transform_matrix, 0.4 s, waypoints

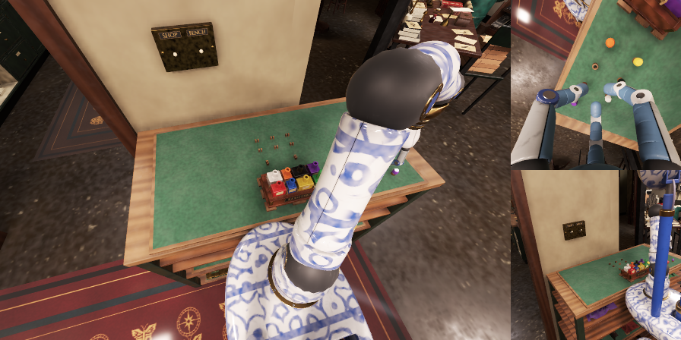R 296 -366 153, 1 1 -100, 100 0 1, 27, tips 0 -21 146, 19 11 147, -18 11 146. Base. Head -15 55. Camera 10 132 662, 55 -15 -82, -26 -97 0
matrix: 0.002 1.000 0.010 0.296 1.000 -0.002 0.007 -0.366 0.007 0.010 -1.000 0.153; gripper: 0.027; thumb: 0.000 -0.021 0.146; index: 0.019 0.011 0.147; middle: -0.018 0.011 0.146
base: 0.000 0.000 0.000
head: -0.262 0.960

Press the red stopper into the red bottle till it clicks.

matrix: 0.002 1.000 0.009 0.293 1.000 -0.002 -0.003 -0.421 -0.003 0.009 -1.000 0.109; middle: -0.019 0.011 0.146
